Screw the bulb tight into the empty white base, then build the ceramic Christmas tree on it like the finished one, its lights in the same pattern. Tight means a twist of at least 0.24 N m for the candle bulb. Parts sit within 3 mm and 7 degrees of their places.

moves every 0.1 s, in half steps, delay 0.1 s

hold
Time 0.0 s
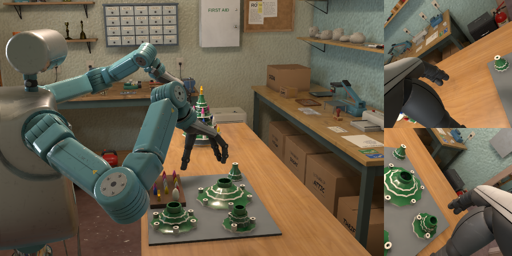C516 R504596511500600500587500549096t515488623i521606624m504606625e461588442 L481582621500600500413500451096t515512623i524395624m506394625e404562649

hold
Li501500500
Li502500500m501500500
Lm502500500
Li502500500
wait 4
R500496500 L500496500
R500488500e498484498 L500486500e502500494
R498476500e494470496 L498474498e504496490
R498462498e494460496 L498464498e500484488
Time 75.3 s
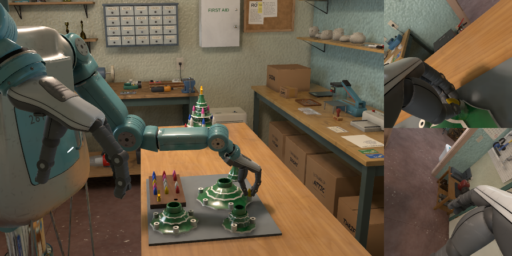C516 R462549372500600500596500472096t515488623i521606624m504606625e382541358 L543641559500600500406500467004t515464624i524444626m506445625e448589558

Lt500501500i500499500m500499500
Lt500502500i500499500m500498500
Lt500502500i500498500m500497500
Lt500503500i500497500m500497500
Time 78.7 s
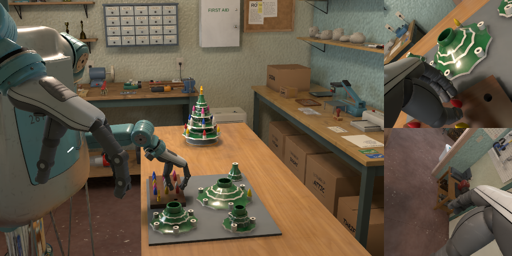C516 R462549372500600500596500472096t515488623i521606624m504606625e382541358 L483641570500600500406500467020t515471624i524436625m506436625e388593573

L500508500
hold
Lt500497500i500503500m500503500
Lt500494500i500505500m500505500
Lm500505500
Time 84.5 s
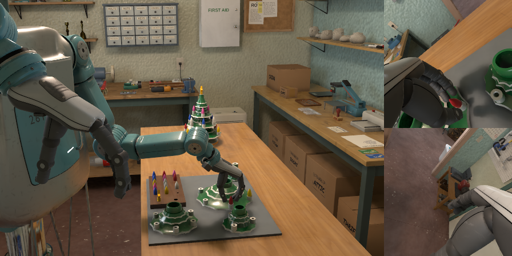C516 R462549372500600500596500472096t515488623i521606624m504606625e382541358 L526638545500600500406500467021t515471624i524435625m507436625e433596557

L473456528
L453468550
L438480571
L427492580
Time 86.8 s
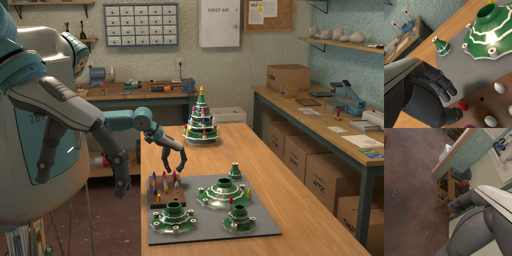C516 R462549372500600500596500472096t515488623i521606624m504606625e382541358 L480635597500600500406500467020t515471624i524435625m507436625e384584587

L501516498
L501532498
L500538500
L500532500t500497500i500502500m500502500
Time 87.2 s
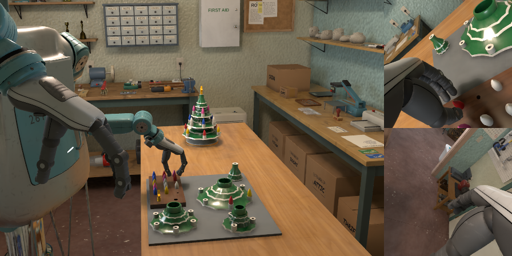C516 R462549372500600500596500472096t515488623i521606624m504606625e382541358 L480639596500600500406500467020t515471624i524435625m507436625e384585586

L500520500t500495500i500504500m500505500
Lt500495500i500504500
Lt500495500i500505500m500505500
Lt500495500i500505500m500505500
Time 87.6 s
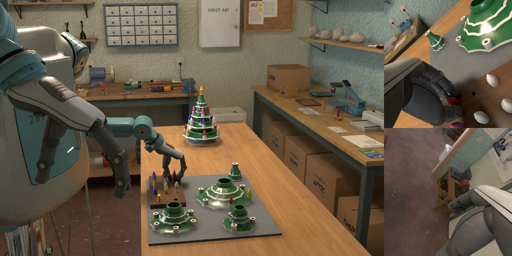C516 R462549372500600500596500472096t515488623i521606624m504606625e382541358 L480643596500600500406500467012t515467625i524439625m507440625e385586585

Lt500495500i500505500m500505500
Lt500495500m500505500
Lt500495498i499502499m500501499
Lt501490496i499504498m499503497
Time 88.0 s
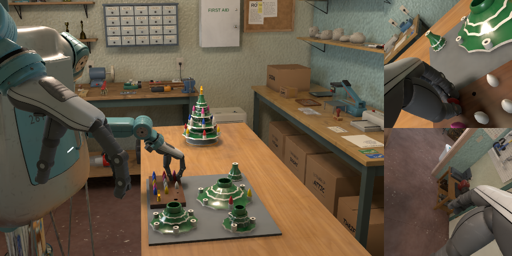C516 R462549372500600500596500472096t515488623i521606624m504606625e382541358 L480642597500600500406500467006t515465625i524442626m507444626e385586585

Lt501486494i498506497m499505496
L500498500t501488495
L500484500t501489496i498507497m500505498
L503468499
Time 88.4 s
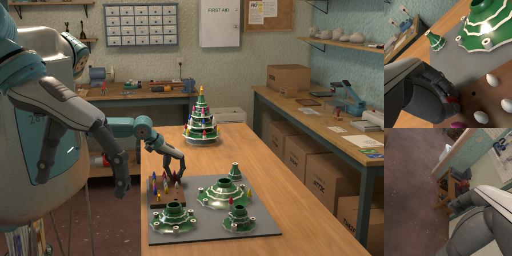C516 R462549372500600500596500472096t515488623i521606624m504606625e382541358 L480642596500600500406500467004t515462623i524442625m506444624e385586585

L518460494500506500500i499508498
L540462488500512500500
L575470482500516500500
L605478472500518500500
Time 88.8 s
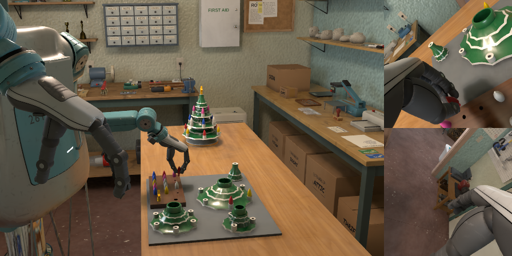C516 R462549372500600500596500472096t515488623i521606624m504606625e382541358 L485634595500600500404500472003t515462623i524442626m506445624e388585588

L622486467500518500500
L627492466500516500500
L628496465500516500500
L628500465500516500500
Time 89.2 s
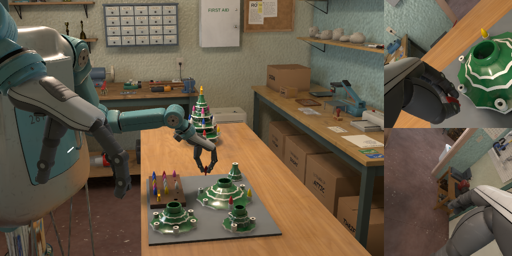C516 R462549372500600500596500472096t515488623i521606624m504606625e382541358 L511632588499600500401499485003t515462623i524442626m506445624e412586591

L621508466501518498500
L610512470499518497500
L579520477499516497500
L547522485499512497500
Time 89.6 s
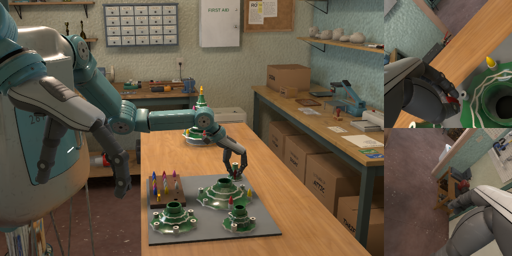C516 R462549372500600500596500472096t515488623i521606624m504606625e382541358 L536634582499600500400499497003t515462623i524442626m506445624e438583586

L521518491
hold
hold
hold
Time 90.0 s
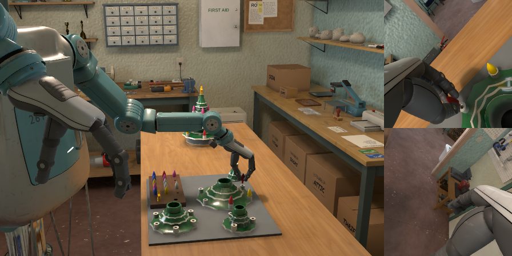C516 R462549372500600500596500472096t515488623i521606624m504606625e382541358 L540636580500600500400500501003t515462623i524442626m506445624e444582582

L500504500
L497508501499500497500
L497510501
L499512502
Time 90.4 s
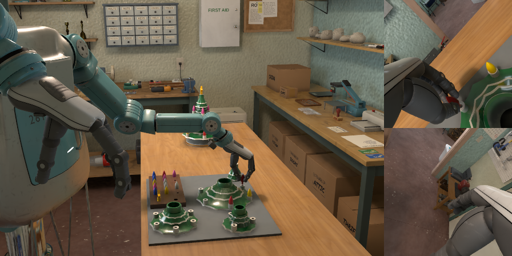C516 R462549372500600500596500472096t515488623i521606624m504606625e382541358 L540638580501600499400501501003t515462623i524442626m506445624e444582582

L500512500t502490497i498508497m500504499
L500512500
L500512500
L500512500
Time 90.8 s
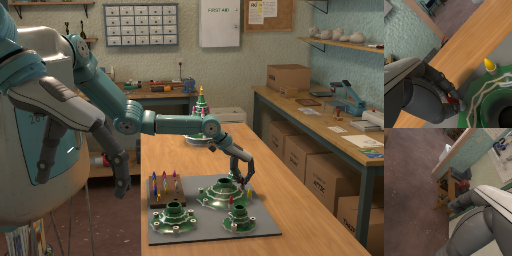C516 R462549372500600500596500472096t515488623i521606624m504606625e382541358 L540640580501600499400501501004t515462624i524443625m506445625e444582582

L498508499
L498504499
L500502500
hold
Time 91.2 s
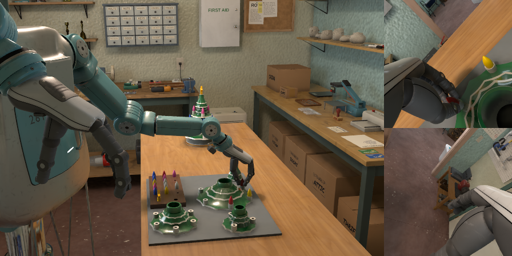C516 R462549372500600500596500472096t515488623i521606624m504606625e382541358 L540641580501600499400501501004t515462624i524443625m506445625e444582581

hold
Lt501494498i499504498m500502499
Lt500499500i500500501m500500501
Lt500501500i500499500m500499500
Lt500502500i500498500m500498500
Lt500502499i500498499m500497499
Lt500503500i500497500m500496500
Lt500506500i500495500m500491501
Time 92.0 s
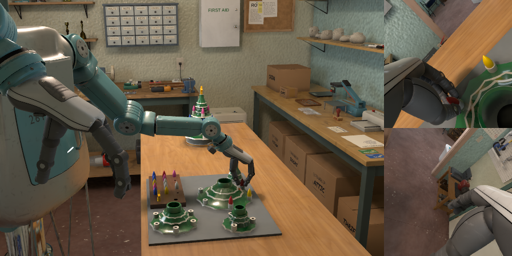C516 R462549372500600500596500472096t515488623i521606624m504606625e382541358 L540641580501600499400501501008t515465624i524440625m506444625e444582581

Lt500505501m500494501
hold
Lm500499500
L500486500
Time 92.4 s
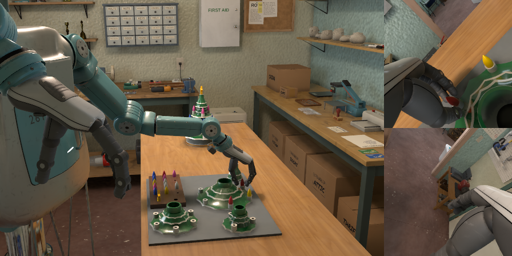C516 R462549372500600500596500472096t515488623i521606624m504606625e382541358 L540642580501600499400501501019t515470624i524436625m506436625e444582581

L500464500
L490450498500506500500i499500500
L472450495500516500500
L441462490500526500500
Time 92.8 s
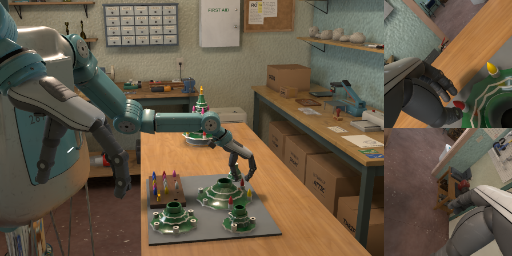C516 R462549372500600500596500472096t515488623i521606624m504606625e382541358 L539635580501600499400501502020t515471625i524435625m506436625e442582584

L406474487499532502500
L382488481499536502500
L370498478499534502500
L365506476499532502500e386488539
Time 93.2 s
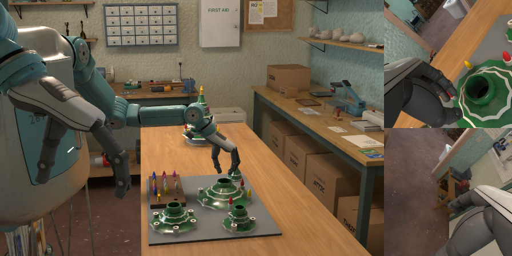C516 R462549372500600500596500472096t515488623i521606624m504606625e382541358 L521629577501600500403501524020t515471625i523435625m506436625e427581595

L365510476499532502500
L366516478499534502500
L370520480501534503500
L387520481502534501500
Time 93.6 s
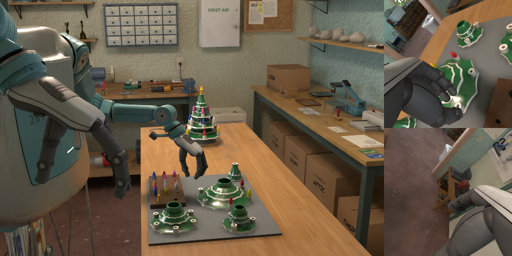C516 R462549372500600500596500472096t515488623i521606624m504606625e382541358 L493631572501600500411501547020t515471625i523435625m506436625e403576602

L415518486500530500500
L449516492499522502500
L479508498
hold
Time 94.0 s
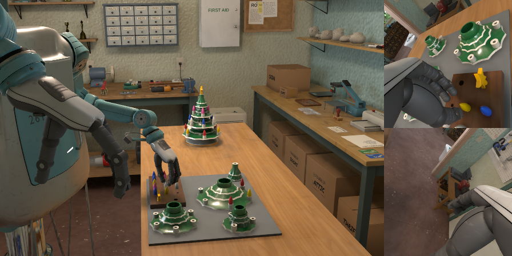C516 R462549372500600500596500472096t515488623i521606624m504606625e382541358 L474635569501600500423500564020t515471625i523435625m506436625e390570606

hold
hold
L500516500
L500532500
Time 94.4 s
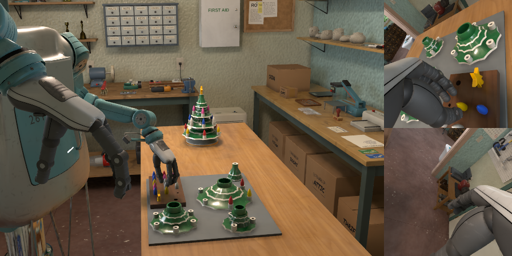C516 R462549372500600500596500472096t515488623i521606624m504606625e382541358 L474635569500600500424500565020t515471625i523435625m506436625e390569606

L500538500
L500534500
L500520500
hold
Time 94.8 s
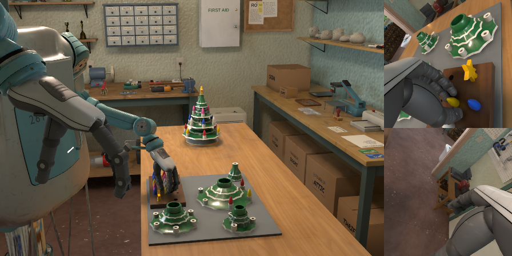C516 R462549372500600500596500472096t515488623i521606624m504606625e382541358 L473642569500600500424500565020t515471625i523435625m506436625e391572604

L500500500
Lt500496500i500503500m500503500
Lt500494500i500505500m500505500
Li500505500m500505500
Lt500494500i500505500m500505500
Lt500495500i500506500m500505500
